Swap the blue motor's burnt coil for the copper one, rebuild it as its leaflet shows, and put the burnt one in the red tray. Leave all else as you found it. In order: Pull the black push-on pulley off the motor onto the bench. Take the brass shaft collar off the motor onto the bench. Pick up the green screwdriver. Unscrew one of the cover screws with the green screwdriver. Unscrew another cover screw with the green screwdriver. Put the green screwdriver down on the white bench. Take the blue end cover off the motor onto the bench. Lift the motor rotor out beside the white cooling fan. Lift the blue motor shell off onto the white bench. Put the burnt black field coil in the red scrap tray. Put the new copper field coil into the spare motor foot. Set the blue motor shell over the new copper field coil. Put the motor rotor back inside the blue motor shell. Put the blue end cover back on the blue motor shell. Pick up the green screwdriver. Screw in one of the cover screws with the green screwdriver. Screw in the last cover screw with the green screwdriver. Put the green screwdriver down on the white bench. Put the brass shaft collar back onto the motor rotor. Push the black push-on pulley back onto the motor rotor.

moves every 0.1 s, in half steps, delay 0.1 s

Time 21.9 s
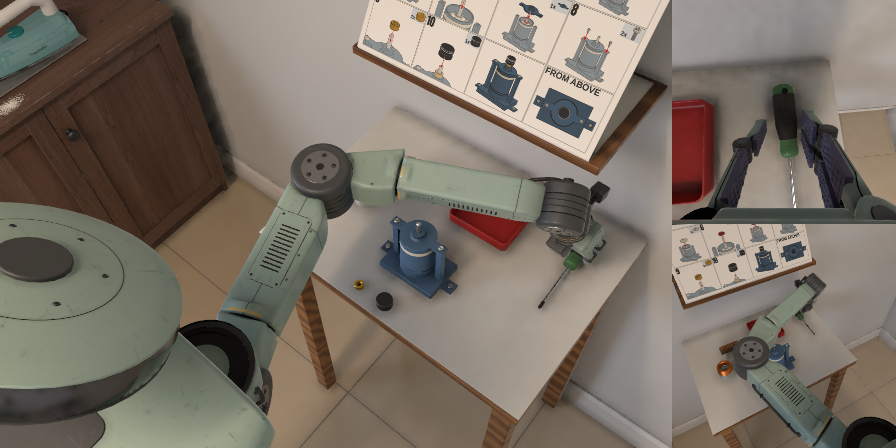C555 R584760413528592528572499430044e480705407

R511520509469488531500
R504510504479494519500
hold
hold
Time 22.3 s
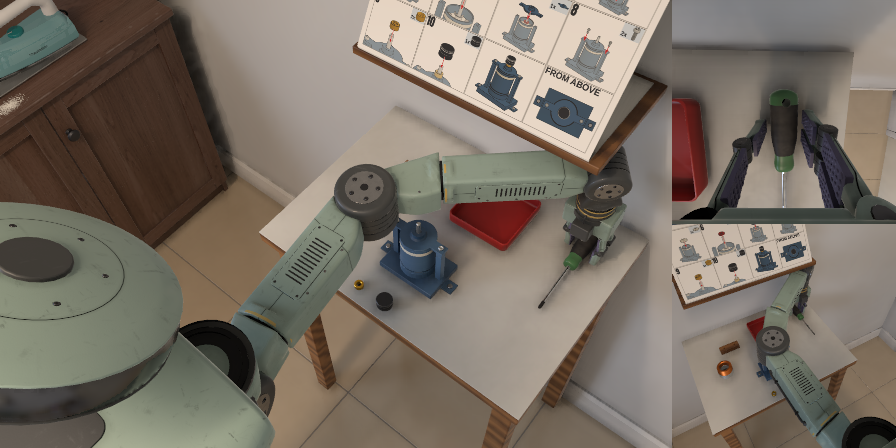C555 R587764415509599510576500435044e491707401

hold
R501500501503500500460
R501500501500500500460
R500500500500500500460
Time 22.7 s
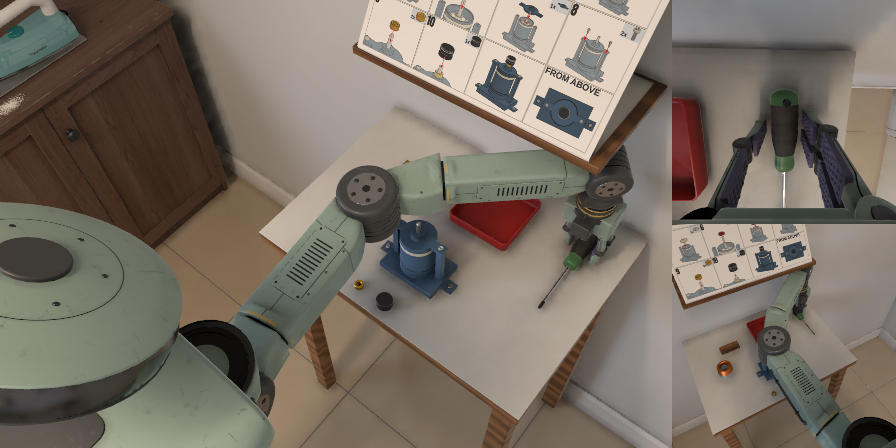C555 R587764415509599511576500435043e491707401

R500500500500500500460
hold
hold
hold
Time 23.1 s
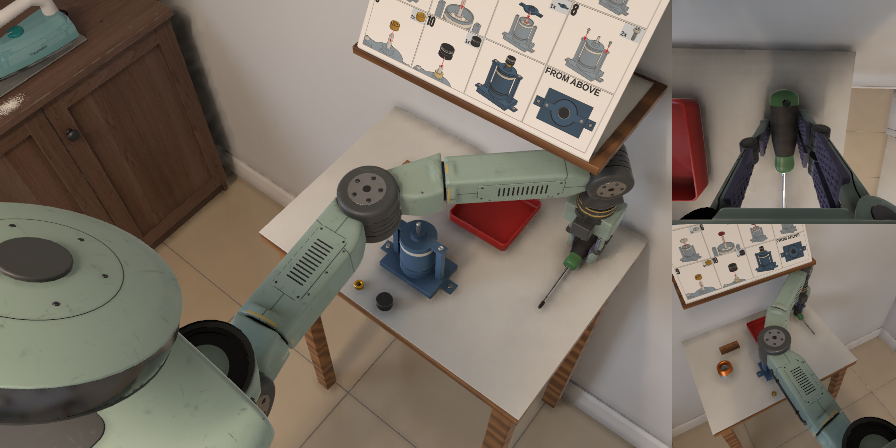C555 R587764415509599510576500435033e491707401

hold
R499500499
R494498487496504496500
R487496474493508493500
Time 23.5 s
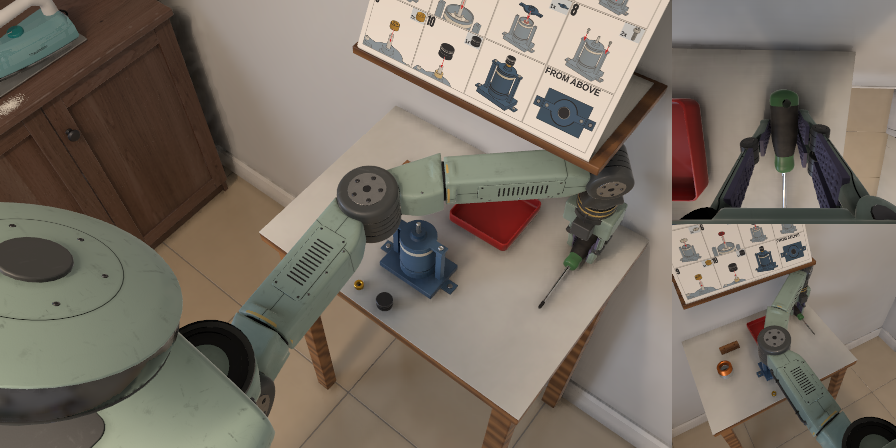C555 R586764415509599510576500435032e490707402

R483492469492508491500
R483492469491510490500
R482492468491512490500
R481492466492512491500
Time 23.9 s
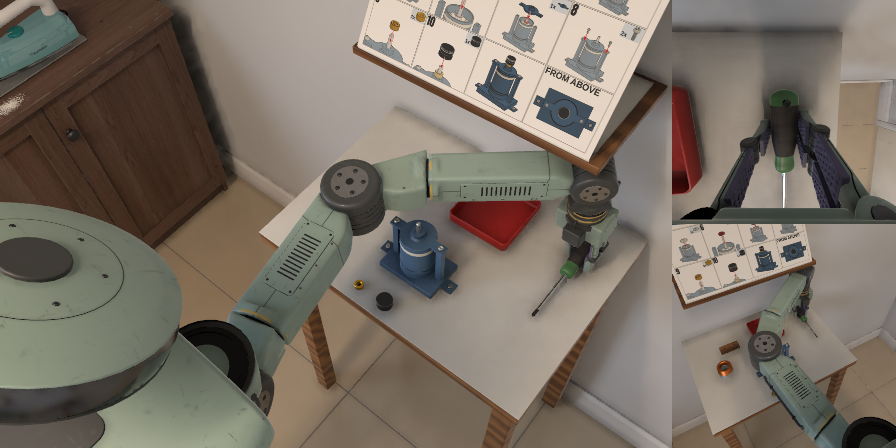C555 R583763408517598504571491430032e481708407

R488494478495506494500
hold
hold
R500500500
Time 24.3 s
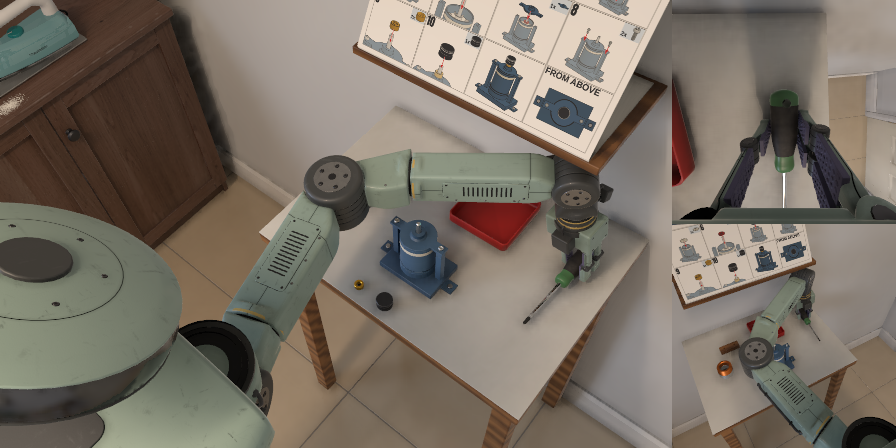C555 R581762405521598501568486428032e478709409

R496498496499502499500
R478498482495510494500
R458494468492522488500
R439484453498534486500e419520532
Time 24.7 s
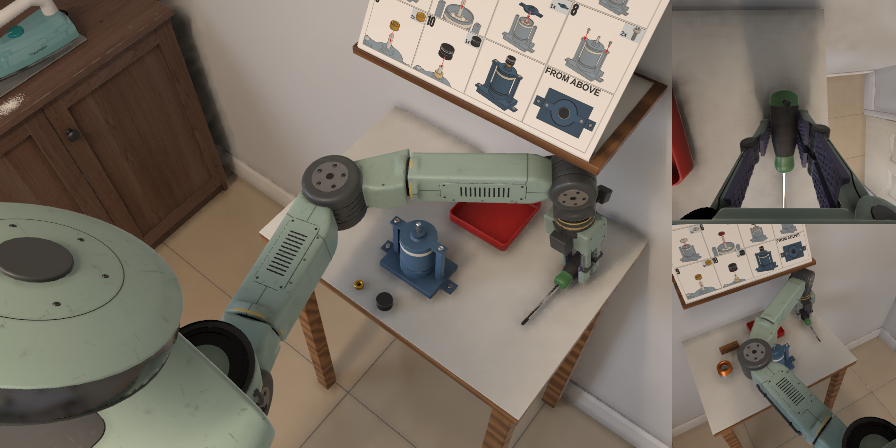C555 R580762403523597499566484426032e476710410

R428472446506542486500
R428456449515550492500
R431438459521554500500
R435424467525558504500
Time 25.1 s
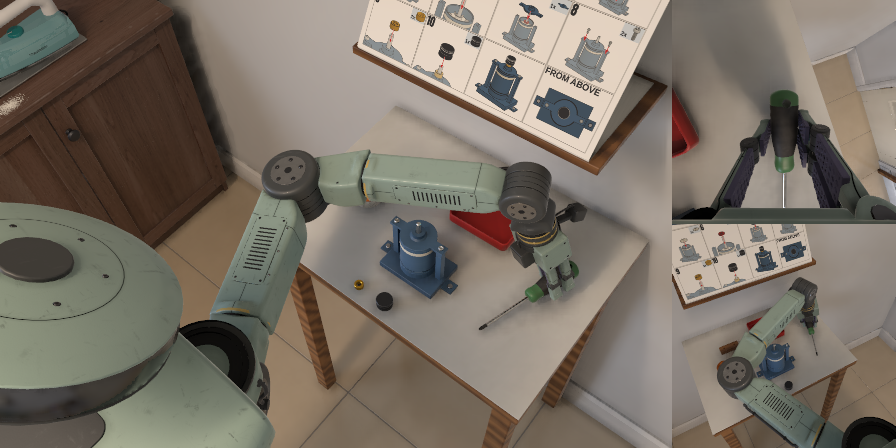C555 R566756393531595495540482410032e460711416

R435412469529564506500
R436408474529568506500
R438410475527572503500
R439414477523576501500
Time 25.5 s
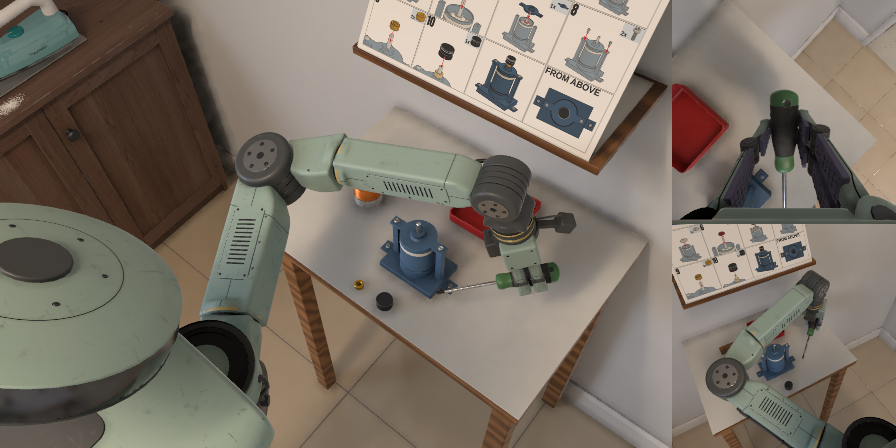C555 R551736386528596502490505401032e450697416

R439422477517580498500e462490502
R442434477512584495500e463516506
R443448478506584495500e470532508
R445460477500586494500
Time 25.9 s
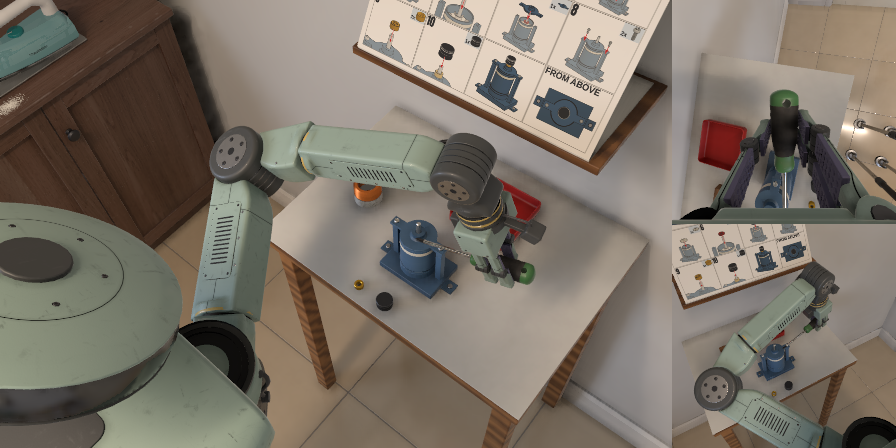C555 R538721381532595496438517423032e442699417

R446472476496584496500
R446482476493584498500e480526505
R446490476490584501500e474504501
R445500477487584504500e480492499
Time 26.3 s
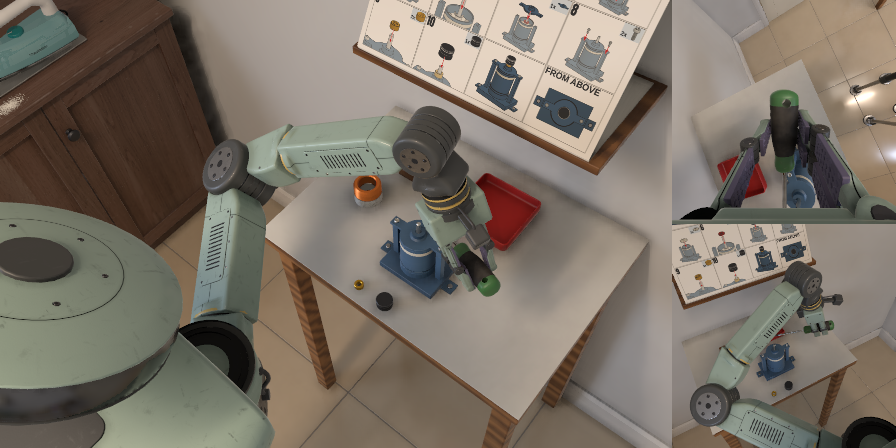C555 R528716376528593478408519465032e438705418

R443510478485584508500e480476496
R440522478482582513500e483460493
R434534481481580517500e489452491
R429550486477572523500e495458491
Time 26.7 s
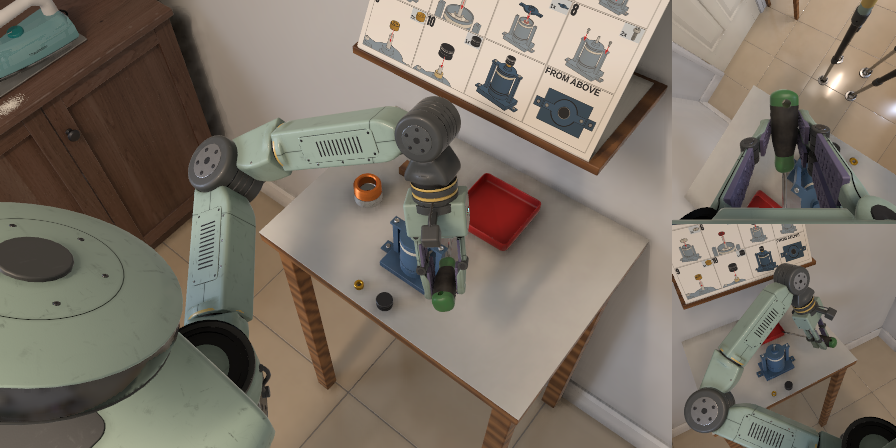C555 R514719370500590456405514528032e433698416

R424564493477562528500e498464491
R426570502478546533500e497474494
R436566506481530530500e497496500
R453554510487516522500e497500500
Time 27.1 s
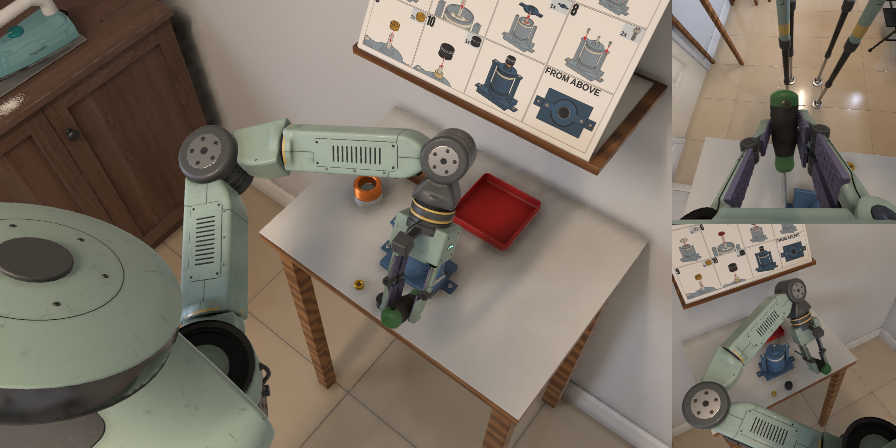C555 R499732369464578449421504561032e433694415

R467542511492508515500e497492497
R487530512498504510500e501492499
R502522514e508500500
R515504519509500495500
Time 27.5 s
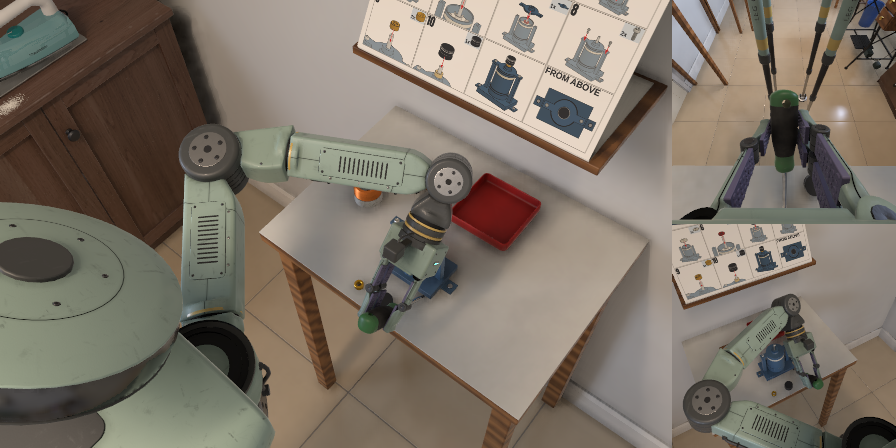C555 R493740371454571447425500566032e432693415

R520484522516500485500
R525470528525500477500
R529468536530498473500
R532468539533498473500
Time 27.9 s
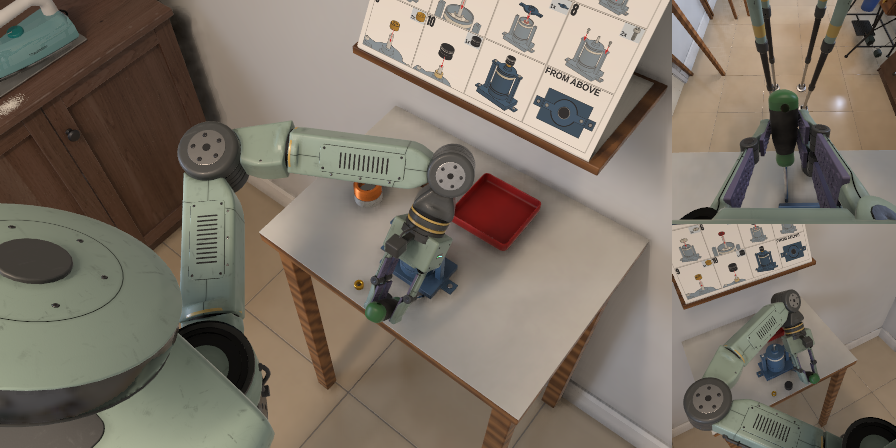C555 R497738375459579454426501567032e432690414

R535472542534498472500
R539478543533498471500
R541484543533500471500
R541490546533500471500
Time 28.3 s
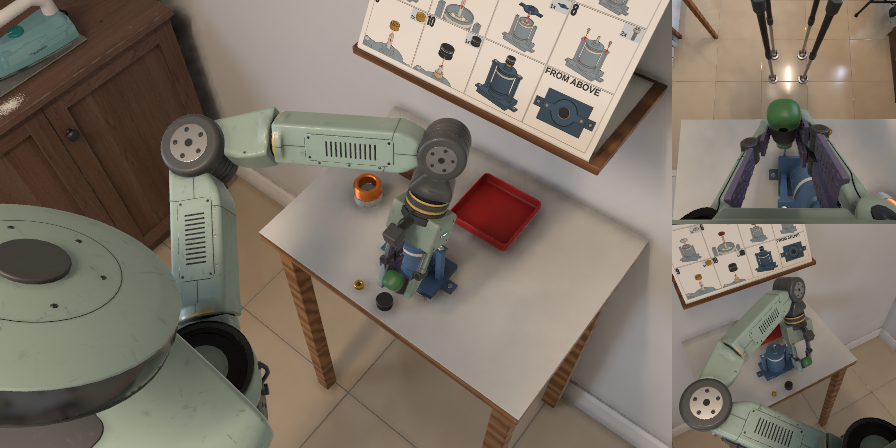C555 R504730383477594474425500566031e429682411

R540494545533500471500
R539498543530500470500
R535502536525500475500
R523504523517500483500
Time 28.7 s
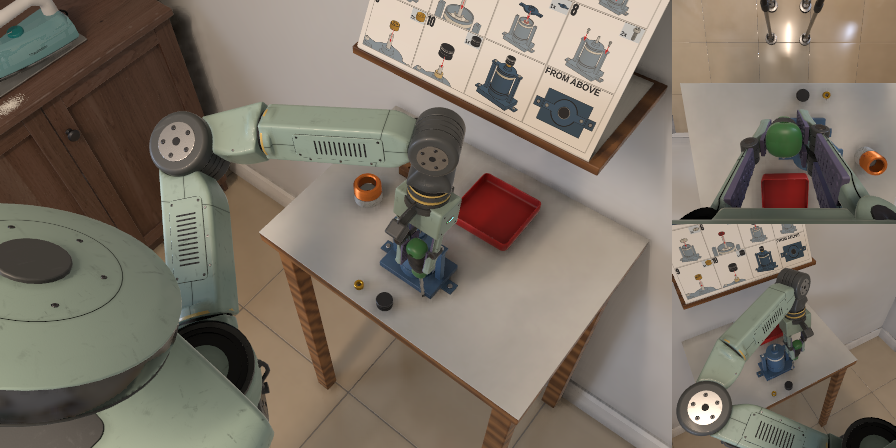C555 R510728391492599493425499566031e427679410

hold
hold
hold
R495480494
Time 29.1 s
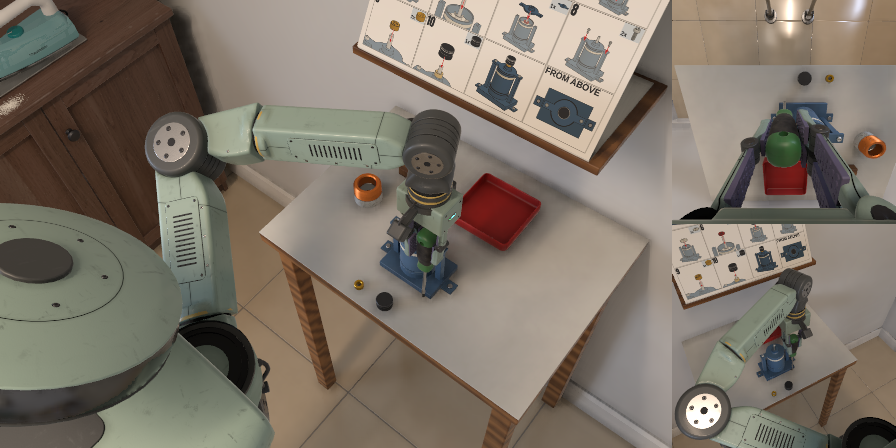C555 R513728394498600499425500566031e426679409

R491452490502504496500
R492418494501522499500
R500398503499540501500
R505392509499548501500
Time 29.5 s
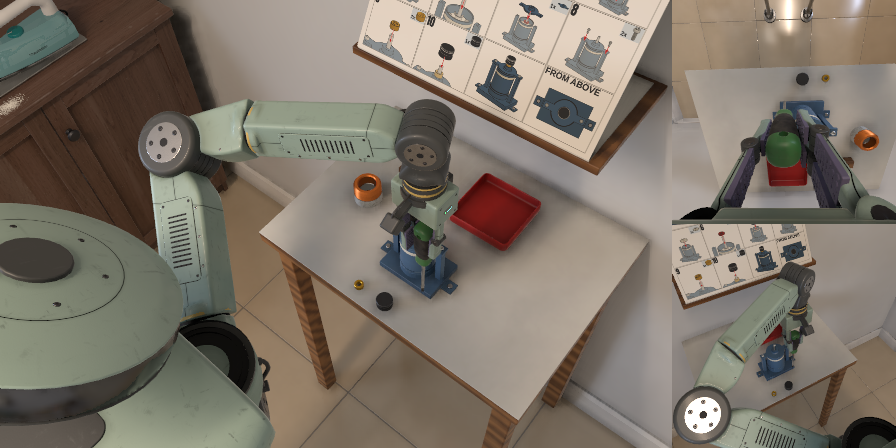C555 R511719392500600500429500571031e424676408

R509394510499550501500
R517422519499548501500
R528454528499544501500
R536492537499538501500e544508507
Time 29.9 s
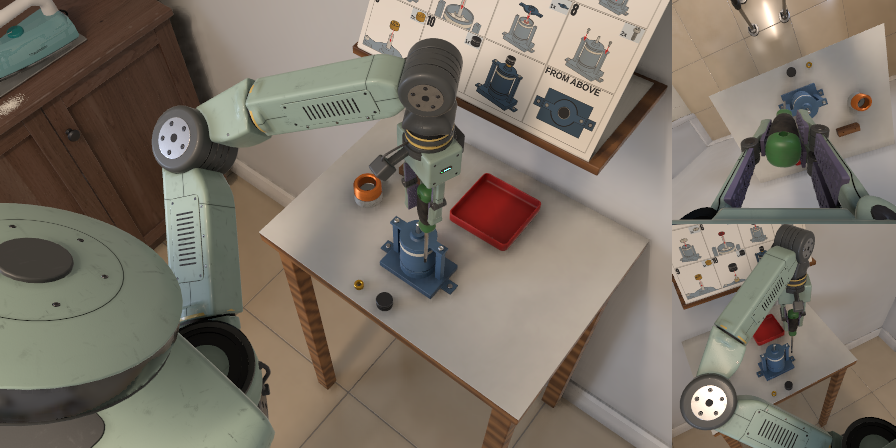C555 R514697396500600498461501592031e434674408

R535512536501530501500
R523512523501516501500
hold
hold
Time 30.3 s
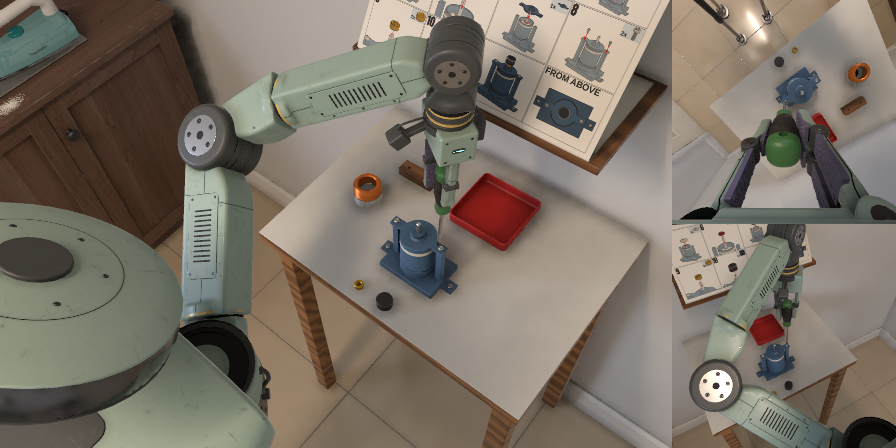C555 R520698402498600498478501598031e440676409

hold
R504504502
R505508503
R504510502
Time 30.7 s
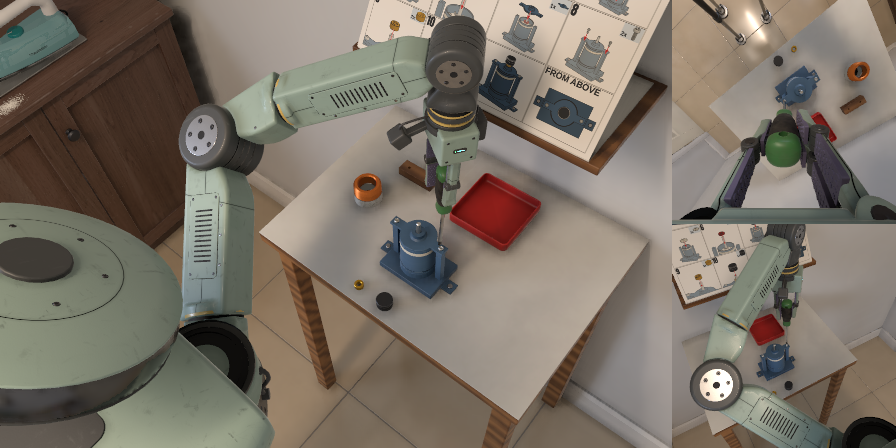C555 R520699402498600499478501597031e440676409

R500510500
R499510499
R500508500500492500500
R499504501500452500500
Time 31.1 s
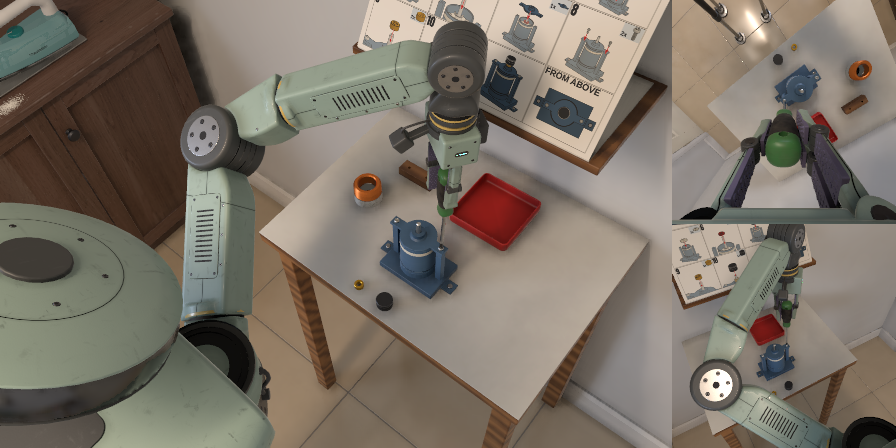C555 R520701402498600499478501597031e440677410

R499504501501406499500
R500504500501382499500e472456477
R501504501500378500500e481466482
R501504501500376500500e488482489
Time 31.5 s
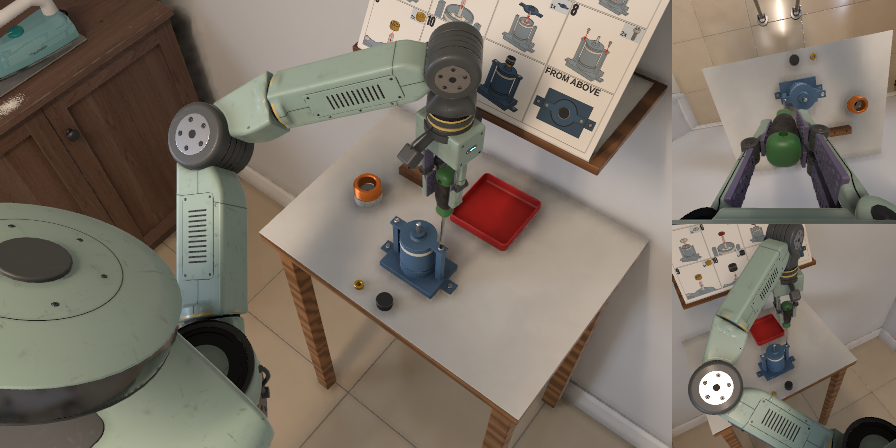C555 R520701402500600498423501563031e435670406

R500502500500376497500e492498497
R500502500500376497500e494506503
R500502500500374497500e493502501
R500502500500376497500e494498500
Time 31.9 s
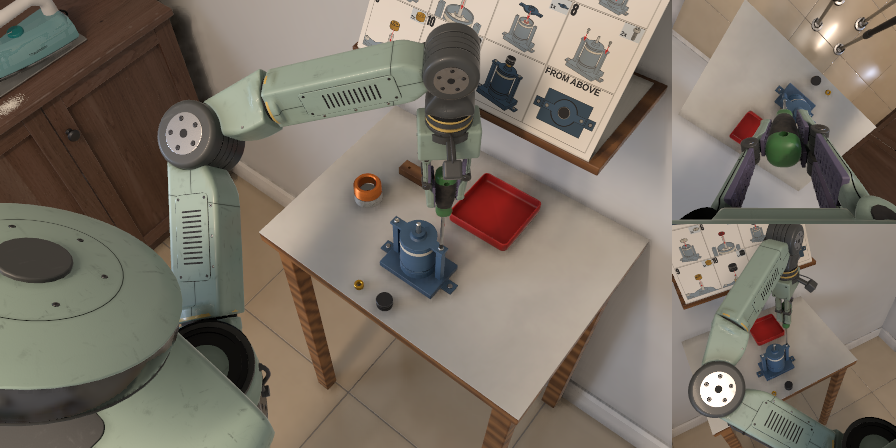C555 R520701402501600499400501491031e434669405

R500502500500378497500e496504501
R501502501500376497500e499504501
R503502500500374497500e497498500
R503502500500376497500e499500501
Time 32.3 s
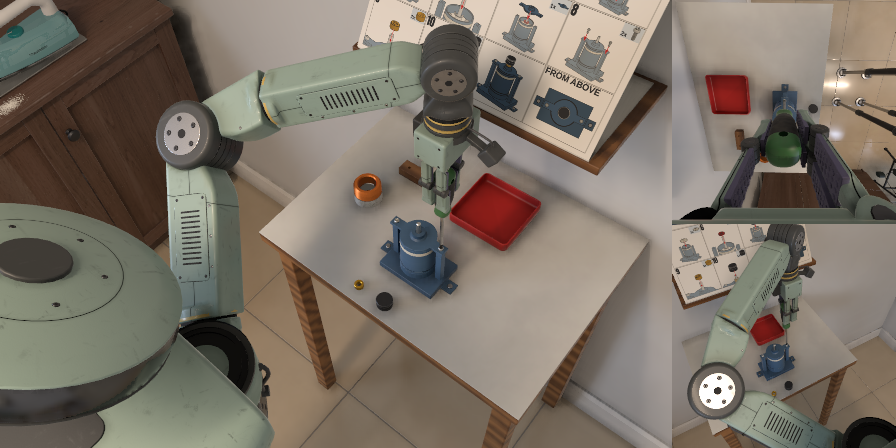C555 R520701402501600500454500411031e434669405

R500502500501378499500e500504503
R501502501500378497500e499500499
R500502500503376497500e499500499
R500502500503378497500e501504501
